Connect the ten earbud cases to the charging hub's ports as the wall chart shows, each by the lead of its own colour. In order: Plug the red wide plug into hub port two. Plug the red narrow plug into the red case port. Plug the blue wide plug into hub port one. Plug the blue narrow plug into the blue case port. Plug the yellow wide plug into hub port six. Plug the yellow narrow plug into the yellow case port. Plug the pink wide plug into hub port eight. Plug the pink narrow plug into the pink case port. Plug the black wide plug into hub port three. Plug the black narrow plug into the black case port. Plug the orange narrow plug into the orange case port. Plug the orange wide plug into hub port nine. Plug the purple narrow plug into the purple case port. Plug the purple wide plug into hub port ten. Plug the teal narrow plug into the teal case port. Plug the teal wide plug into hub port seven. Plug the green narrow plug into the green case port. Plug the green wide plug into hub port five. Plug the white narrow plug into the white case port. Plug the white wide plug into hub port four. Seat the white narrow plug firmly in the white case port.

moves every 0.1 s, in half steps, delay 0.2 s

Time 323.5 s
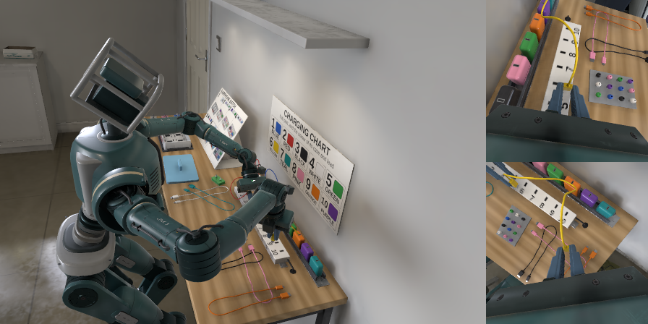C529 R534688469514594531591500459011e484635390 L527715534520573435405499470016e454661609

L511512498
L502516499
L501516497
L499512498
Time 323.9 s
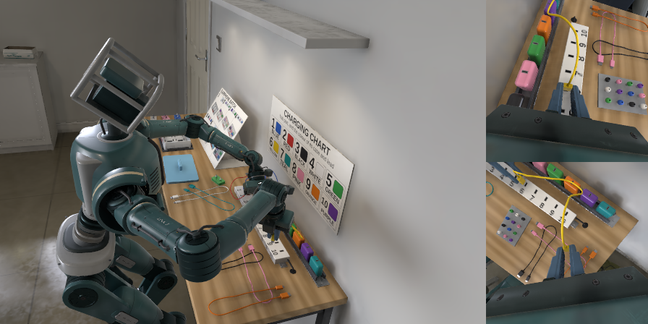C529 R534688469514594531591500459011e484635390 L531718534520574435405500470016e456662606

L499508498500500500500
L499508498
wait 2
L499514498
L499518498
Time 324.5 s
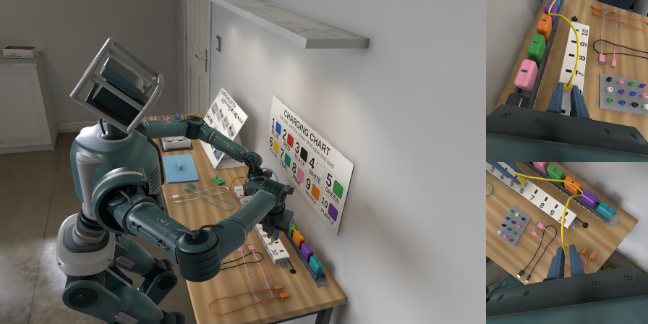C529 R534688469514594531591500459011e484635390 L531718534521573435405500470016e456663606

L499522498
L499522498
L499522498
L498520497
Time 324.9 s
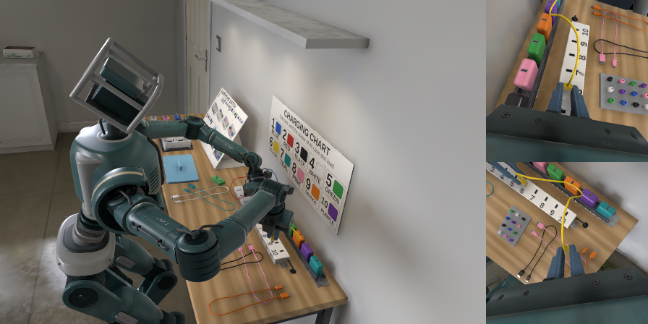C529 R534688469514594531591500459011e484635390 L531719534521573435405500469016e456664606

L498520497
L498524497
R502502499 L499526498
hold
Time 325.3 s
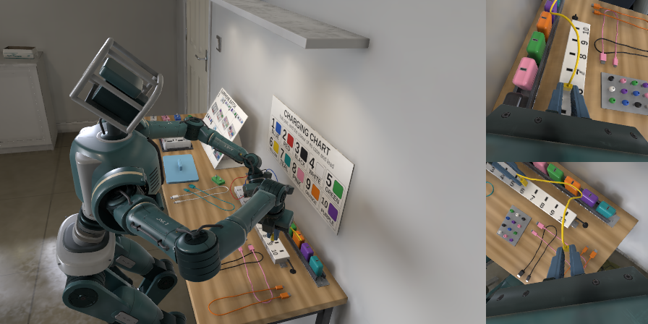C529 R534688469514594531591500459011e484635390 L531720534522572435405501469016e456664606

hold
hold
L498518497504500502510
L498510497
L498508497
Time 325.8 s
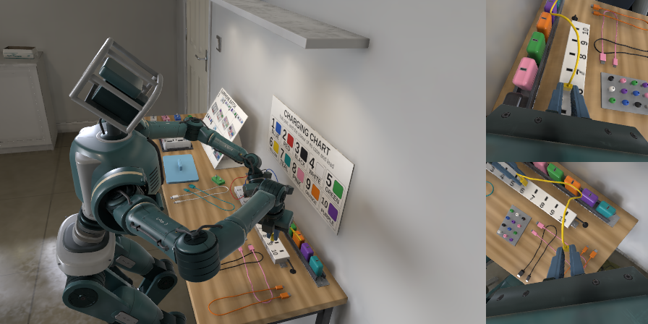C529 R534688469514594531591500459011e484635390 L531720534521572434405501470016e456664606

hold
hold
hold
hold
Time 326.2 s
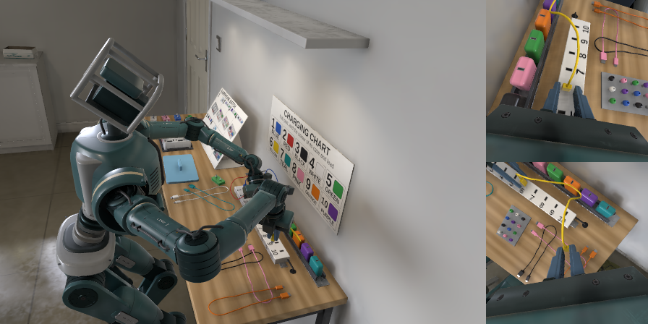C529 R534688469514594531591500459011e484635390 L531721533521573435405500470026e456664606

hold
R496504533502498499500 L492474514501500502500
R494506569503494498500 L483444526506498503500
R492508602504490495500 L468414528523494507500
R491510619506486494500 L450404518541492515500
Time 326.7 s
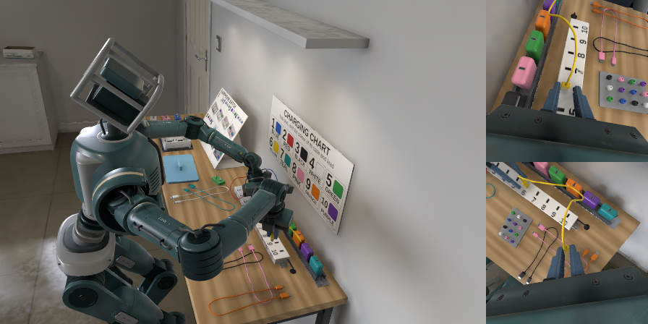C529 R533689476514594532592500461011e487634393 L530715536520575437405500469026e455660609

R490512629509482495500e558484584 L430404504551490519500
R492514632511480496500e554490589 L412418496553488523500
R493514634513476495500e549500592 L395432494550488522500
R491514635515474494500e543512590 L388444491543490519500
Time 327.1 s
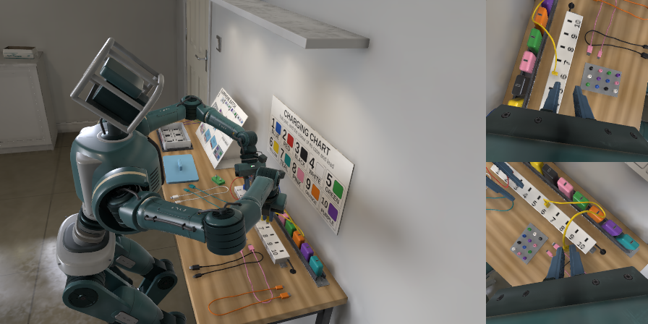C529 R531691501512592538596499472011e499631410 L516696538514593465407500462026e455636609

R493514634517472493500e537518592 L400460491530494515500
R495516635519470493500e532526595 L419472492519496512500
R498518635519468493500 L453486495
R501520633520466495500 L482494497504500502500
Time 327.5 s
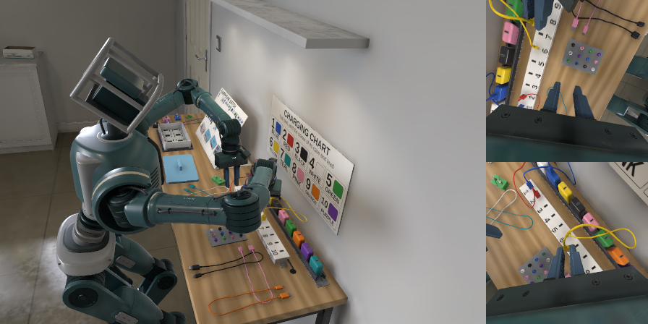C529 R530694529507586550600496492011e507635430 L496687537506599488410500457026e452622606

R511526626523460496500
R519536612524458498500
R525550575522464499500
R528554539516474500500
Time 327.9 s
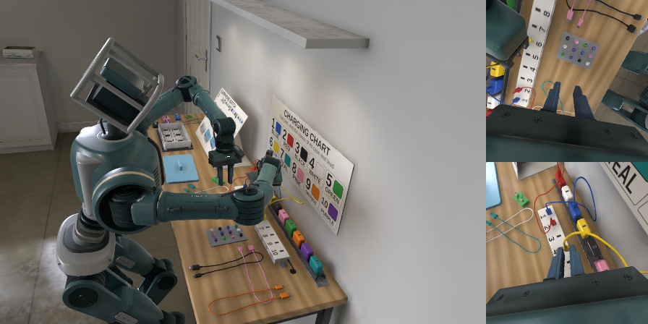C529 R531700555494578562598493519011e510649451 L494686536505599490410500457026e452621605

R521540513509486499500
R509520504
R502506499
hold
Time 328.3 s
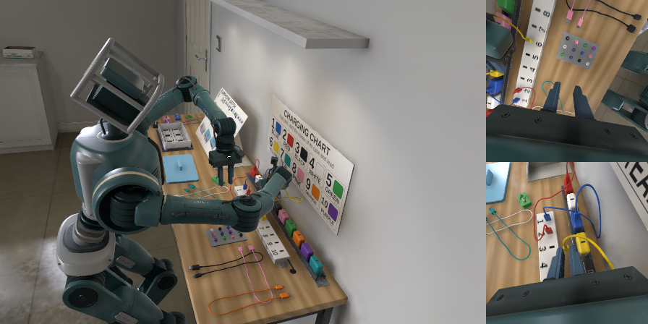C529 R535708561486574566595491530011e509659458 L494686536505599490410500457026e452621605

hold
hold
R515506514503500501500
R530512527
R534512534503502501500
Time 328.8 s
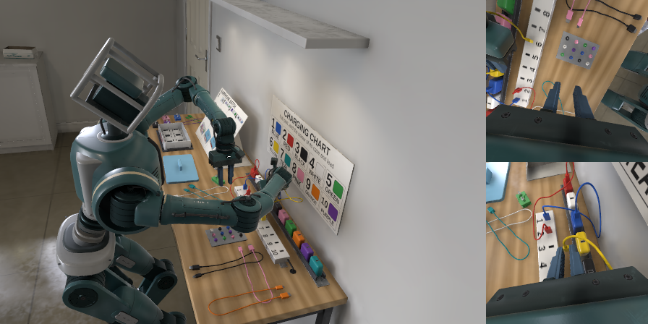C529 R535708561486574566595491530011e509660459 L494686536505599490410500457026e452621605

R532506530
R520502518 L500500500
R510504508
R503510501
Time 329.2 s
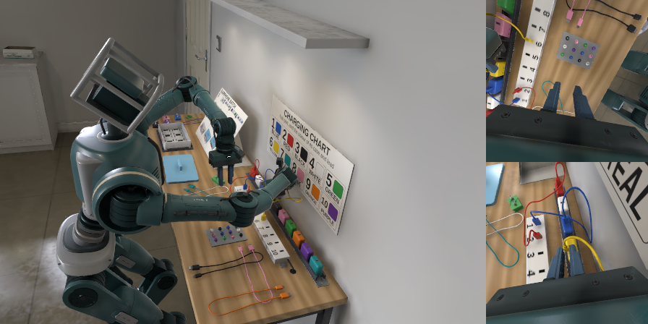C529 R542710567486572568595491529011e506662469 L494686536505599490410500457026e452621605

R500514500
R500514500
hold
hold
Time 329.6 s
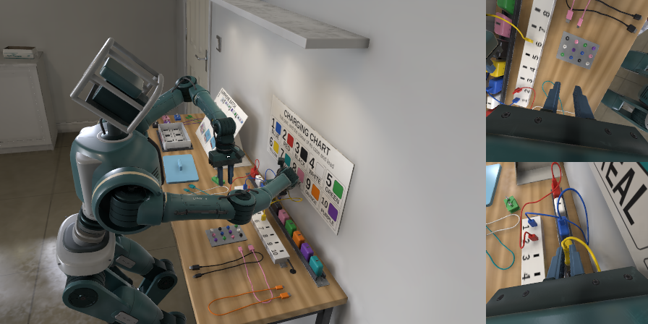C529 R543711568486572568595491529011e506663470 L494686536505599490410500457026e452621605

hold
R499514498
R499518498
R500520500
hold
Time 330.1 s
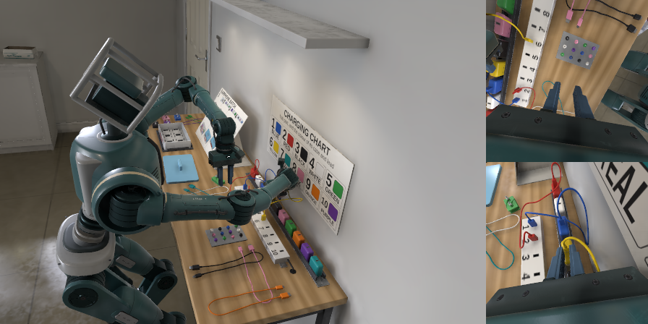C529 R543711567486571569595490529011e506663470 L494686536505599490410500457026e452621605

R500520500
hold
R500522500
hold
R500520500
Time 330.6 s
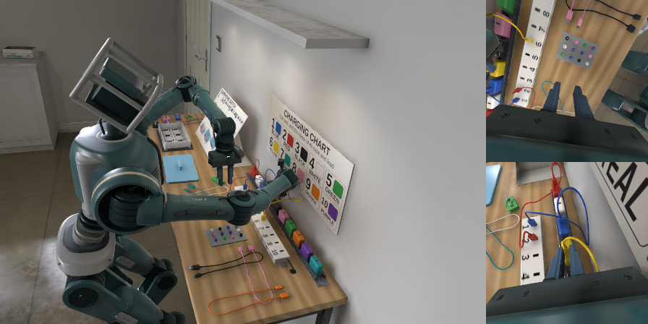C529 R543712567486571569595490529011e506663470 L494686536505599490410500457026e452621605

R499518498
hold
hold
R500512500496500500510
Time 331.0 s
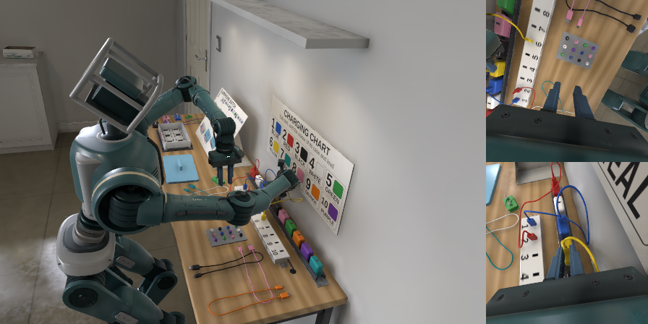C529 R543712568486571569595490529011e506664470 L494686536505599490410500457026e452621605

R500506500
R500502500
hold
hold
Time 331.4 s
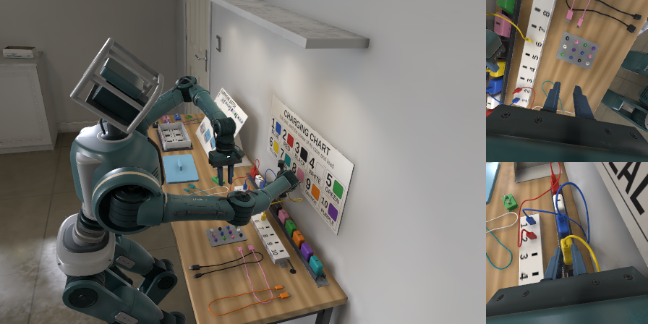C529 R543713568486572568595491529021e505664471 L494686536505599490410500457026e452621605

R500500500
hold
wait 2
R500474484 L492500526504498502493
R497446467495506499500 L481500555506498503500
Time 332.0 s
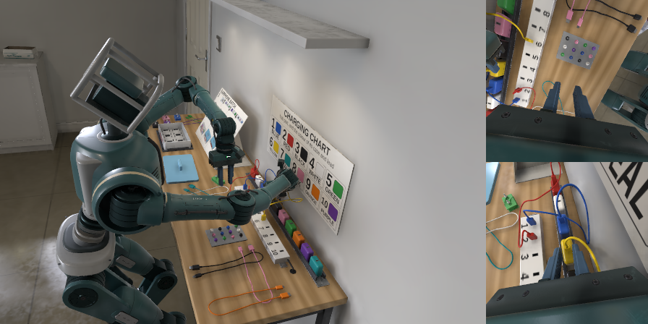C529 R542713567486572568595491529021e505663471 L494686536505599490410500457026e452621605

R491430461482526497500 L472500583513496506500e456494540
R481434467468544498500 L467500598517496509500e450492538
R473442469461552500500 L470500596517496509500
R471454466458556504500 L475500580513498506500
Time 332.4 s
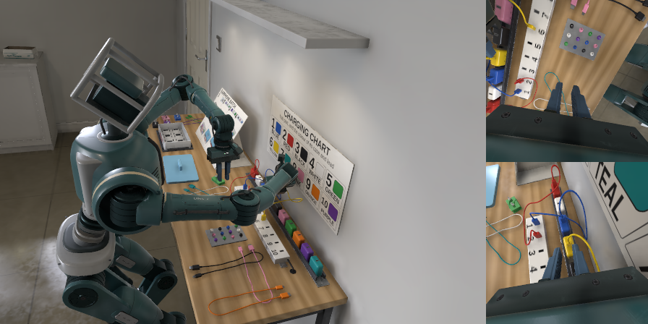C529 R541702562495578563598492518021e509649460 L490686549502600497411500455019e444620612

R473468453457556506500 L485500546
R474478439458556511500
R473490426458556515500
R471500419460556519500
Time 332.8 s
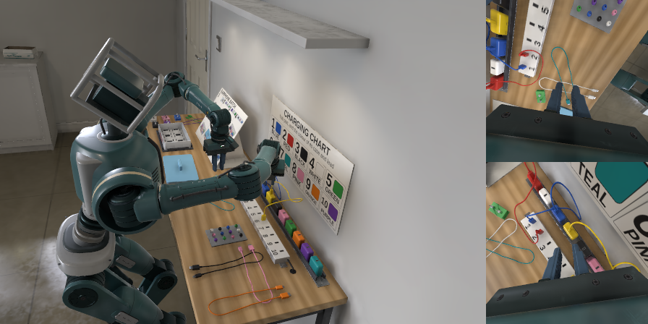C529 R535693553513593535598494481021e507631463 L485686563498600503411500454019e438621617

R470506413463556524500 L500500500
R472510408465556527500
R471514399467554531500
R470518393470554532500e506498459
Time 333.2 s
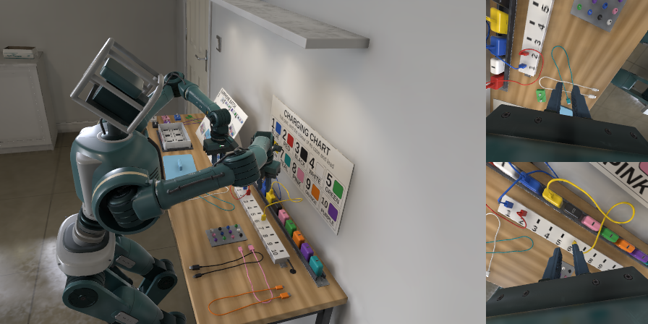C529 R530693536507600505583497445021e505625462 L485686562498600504411500454019e438621617

R470524381475552533500e509504437
R471526378480548533500e509512421
R473526386487538529500e507516417
R478522406492524521500
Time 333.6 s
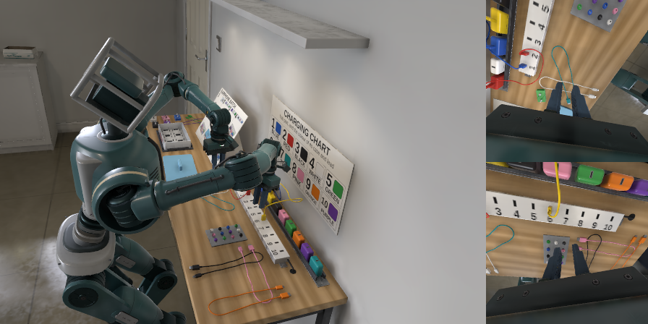C529 R524697513483598487557499418021e507626449 L485686562498600504411500454019e438621617

R485514446495512512500
R493506481
hold
hold
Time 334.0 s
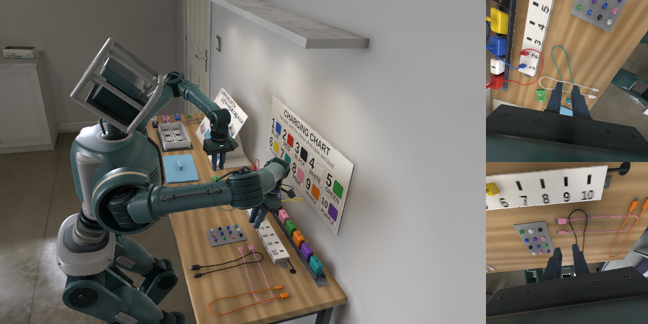C529 R520701497469594486544501410021e507627439 L485686562498600504411500454019e438621617

B500500499
B500500490
B500500475
B500500457
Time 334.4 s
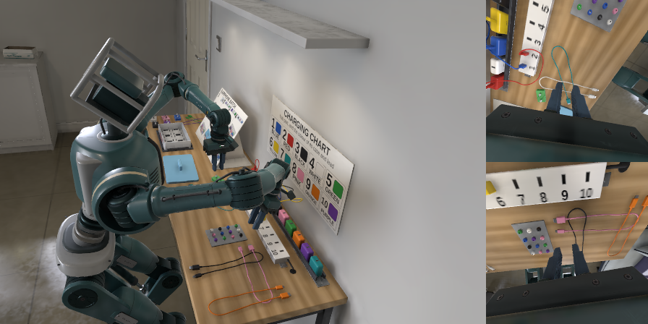C529 R520701496469594485543500410021e507627439 L486686562498600504411500455019e439621617

B500500443
B500500434
B500500431
B500500435
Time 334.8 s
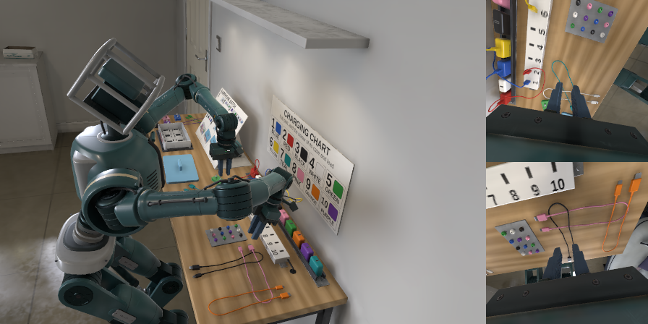C529 R518701478467594490529500404021e497627424 L494686549499600504405500469019e457621610

B500500446
B500500460
B500500477
hold
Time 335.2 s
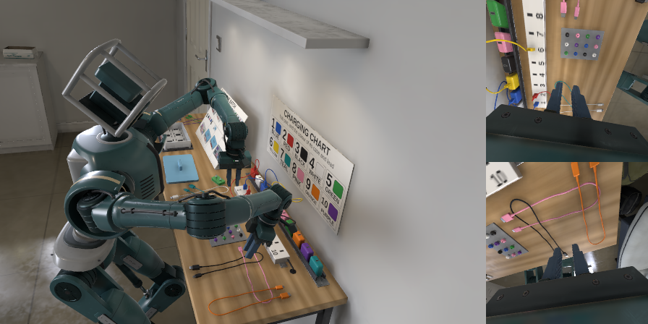C529 R514701460466594496513501401021e483627410 L501686533499600504401500485019e474621600

hold
hold
hold
hold
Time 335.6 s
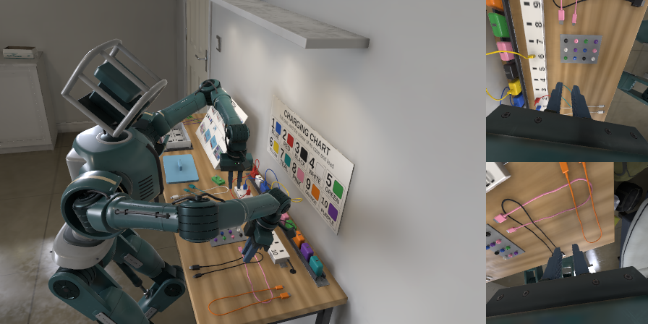C529 R513701459466594496512500401021e482627409 L502686532499600504401500486019e476621599

R504500530499512503503
R508500560500528504500
R510502580501546506500
R511504582500558507500
R510506577501566509500
